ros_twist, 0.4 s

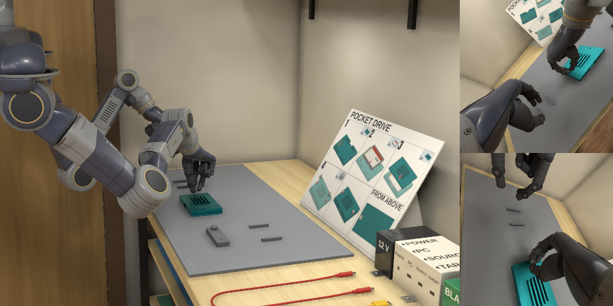R 502 107 49, 0 -1 -100, 68 73 -1, 6, tips 15 36 124, 25 55 126, 7 57 125, -10 43 56, -22 42 51. L 451 254 116, 0 0 -100, -95 31 0, 23, tips 15 -28 124, 24 -66 125, 6 -66 125, -10 -40 66, -22 -39 60. Base. Camera 110 -1536 575, 28 93 -25, 96 -29 0

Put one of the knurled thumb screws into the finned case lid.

right_twist: {linear: {x: 0.001, y: 0.000, z: -0.010}, angular: {x: 0.00, y: 0.00, z: 0.00}}
right_gripper: {position: 0.000}
right_thumb: {thumb_x: 0.003, thumb_y: 0.000, thumb_z: 0.001}
right_index: {index_x: 0.000, index_y: 0.000, index_z: 0.000}
right_middle: {middle_x: 0.000, middle_y: 0.000, middle_z: 0.000}
right_ring: {ring_x: 0.000, ring_y: 0.000, ring_z: 0.000}
right_little: {little_x: 0.000, little_y: 0.000, little_z: 0.000}
left_twist: {linear: {x: 0.000, y: 0.000, z: 0.000}, angular: {x: 0.00, y: 0.00, z: 0.00}}
left_gripper: {position: 0.024}
left_thumb: {thumb_x: 0.000, thumb_y: 0.000, thumb_z: 0.000}
left_index: {index_x: 0.000, index_y: 0.000, index_z: 0.000}
left_middle: {middle_x: 0.000, middle_y: 0.000, middle_z: 0.000}
left_ring: {ring_x: 0.000, ring_y: 0.000, ring_z: 0.000}
left_little: {little_x: 0.000, little_y: 0.000, little_z: 0.000}
cmd_vel: {linear: {x: 0.000, y: 0.000}, angular: {z: 0.000}}
